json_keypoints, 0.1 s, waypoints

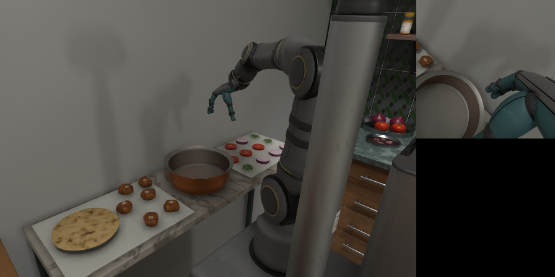R 411 -156 292, 0 0 -100, 100 0 0, 81, tips 13 -10 103, 18 89 104, 3 90 105. Base. Camera -180 497 586, 65 -65 -40, -70 -71 2
{"arm": {"points": [411.3, -155.5, 412.2, 360.8, -155.7, 292.3, 461.4, -155.7, 292.2], "thumb": [12.6, -10.3, 103.3], "index": [17.8, 89.0, 104.3], "middle": [3.4, 89.6, 105.3]}, "base": [0.0, 0.0, 0.000]}

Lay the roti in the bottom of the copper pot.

{"arm": {"points": [410.6, -156.0, 412.4, 360.4, -156.0, 292.4, 461.0, -156.0, 292.4]}, "base": [10.1, 4.9, 0.015]}
